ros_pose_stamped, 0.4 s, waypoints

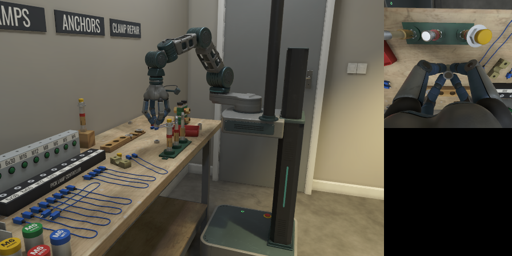R 404 382 136, 1 0 -100, 69 72 1, 18, tips 0 -18 158, 19 0 157, 0 19 158, -19 0 157. Base. Camera -161 1585 452, 30 -92 -26, -95 -32 1
pose: {position: {x: 0.4036, y: 0.3824, z: 0.1360}, orientation: {x: 0.371, y: 0.929, z: 0.003, w: 0.002}}
gripper: {position: 0.0180}
thumb: {thumb_x: 0.0000, thumb_y: -0.0180, thumb_z: 0.1578}
index: {index_x: 0.0188, index_y: 0.0000, index_z: 0.1573}
middle: {middle_x: 0.0000, middle_y: 0.0190, middle_z: 0.1579}
ring: {ring_x: -0.0185, ring_y: 0.0000, ring_z: 0.1569}
base: {forward: 0.0000, left: 0.0000, turn_left: 0.000}

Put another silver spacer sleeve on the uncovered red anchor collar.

pose: {position: {x: 0.3277, y: 0.3490, z: 0.2129}, orientation: {x: 0.371, y: 0.929, z: -0.001, w: 0.001}}
gripper: {position: 0.0040}
thumb: {thumb_x: 0.0000, thumb_y: -0.0090, thumb_z: 0.1538}
index: {index_x: 0.0060, index_y: 0.0000, index_z: 0.1507}
middle: {middle_x: 0.0010, middle_y: 0.0052, middle_z: 0.1509}
ring: {ring_x: -0.0076, ring_y: 0.0000, ring_z: 0.1518}
base: {forward: 0.0002, left: 0.0000, turn_left: 0.000}
